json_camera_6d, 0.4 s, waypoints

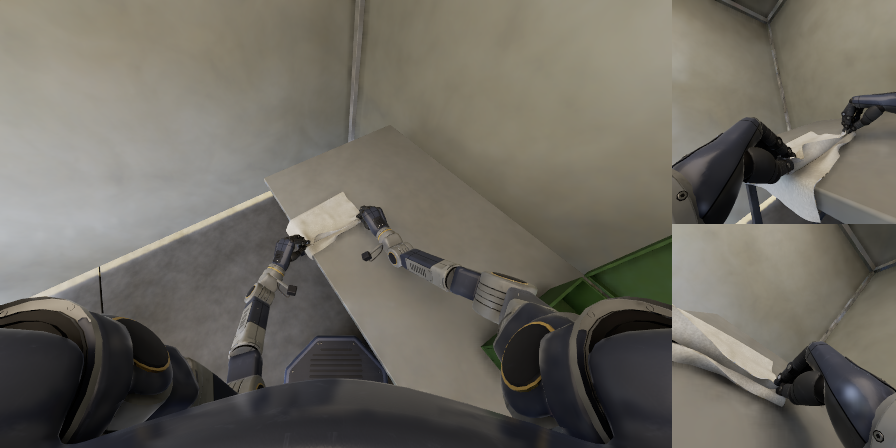R 94 -30 882, -32 -15 94, -32 -91 -25, 0, tips 12 43 125, 22 48 125, 4 51 127, -12 47 122, -28 48 110. L -112 70 815, 54 -20 81, 6 98 20, 0, tips 16 -42 125, 25 -50 126, 4 -49 126, -12 -47 122, -28 -49 109. Base. Head 0 57. Camera 752, 0 -54 -84
{"right": {"position": [0.094, -0.030, 0.882], "rotation": [-0.893, 0.378, -0.245, -0.318, -0.915, -0.250], "gripper": 0.000, "thumb": [0.012, 0.043, 0.125], "index": [0.022, 0.048, 0.125], "middle": [0.004, 0.051, 0.127], "ring": [-0.012, 0.047, 0.122], "little": [-0.028, 0.048, 0.110]}, "left": {"position": [-0.112, 0.070, 0.815], "rotation": [0.837, 0.064, -0.544, 0.058, 0.977, 0.205], "gripper": 0.000, "thumb": [0.016, -0.042, 0.125], "index": [0.025, -0.050, 0.126], "middle": [0.004, -0.049, 0.126], "ring": [-0.012, -0.047, 0.122], "little": [-0.028, -0.049, 0.109]}, "base": [0.000, 0.000, 0.000], "head": [0.000, 0.996]}

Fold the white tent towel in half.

{"right": {"position": [0.095, -0.029, 0.883], "rotation": [-0.893, 0.378, -0.243, -0.318, -0.914, -0.253], "gripper": 0.000, "thumb": [0.017, 0.064, 0.117], "index": [0.020, 0.038, 0.120], "middle": [0.005, 0.043, 0.123], "ring": [-0.012, 0.047, 0.122], "little": [-0.028, 0.048, 0.110]}, "left": {"position": [-0.111, 0.071, 0.816], "rotation": [0.837, 0.066, -0.543, 0.059, 0.976, 0.211], "gripper": 0.000, "thumb": [0.017, -0.064, 0.116], "index": [0.020, -0.037, 0.120], "middle": [0.004, -0.042, 0.123], "ring": [-0.012, -0.047, 0.122], "little": [-0.028, -0.049, 0.109]}, "base": [0.000, 0.000, 0.000], "head": [0.003, 0.994]}
